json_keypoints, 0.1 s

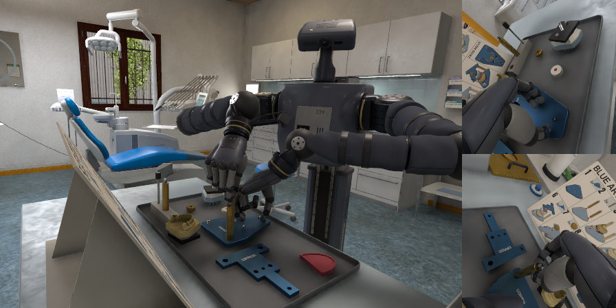R 575 29 114, 1 0 -100, 95 31 1, 2, tips 12 35 124, 16 59 125, 7 45 63, -10 42 56, -22 42 51. L 463 11 32, 0 0 -100, -49 87 0, 37, tips 15 -21 124, 23 -73 125, 6 -72 125, -10 -40 61, -21 -39 55. Camera 1031 389 330, -76 -61 -20, -63 77 3
{"right": {"points": [574.3, 29.2, 234.3, 564.6, 25.6, 114.2, 585.9, 32.6, 114.4], "thumb": [12.4, 34.9, 124.2], "index": [16.3, 59.5, 125.3], "middle": [6.5, 45.1, 63.0], "ring": [-10.4, 41.8, 56.1], "little": [-21.9, 41.8, 51.0]}, "left": {"points": [463.3, 11.8, 151.9, 449.3, 36.2, 31.9, 477.1, -13.2, 32.0], "thumb": [14.9, -20.8, 123.9], "index": [23.2, -73.1, 125.0], "middle": [6.3, -71.7, 124.5], "ring": [-9.8, -39.9, 61.4], "little": [-21.3, -39.3, 55.4]}}

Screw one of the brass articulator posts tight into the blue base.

{"right": {"points": [577.6, 29.4, 233.7, 567.9, 26.1, 113.7, 587.1, 31.7, 113.7], "thumb": [18.9, 66.9, 109.5], "index": [21.5, 29.5, 110.5], "middle": [6.5, 45.2, 63.0], "ring": [-10.6, 42.1, 56.0], "little": [-21.5, 41.8, 50.8]}, "left": {"points": [464.0, 12.7, 141.0, 449.8, 37.2, 21.0, 477.5, -11.9, 21.0], "thumb": [14.9, -22.6, 123.9], "index": [24.2, -73.2, 125.0], "middle": [6.3, -73.6, 124.7], "ring": [-9.8, -41.0, 61.9], "little": [-21.0, -40.3, 55.3]}}
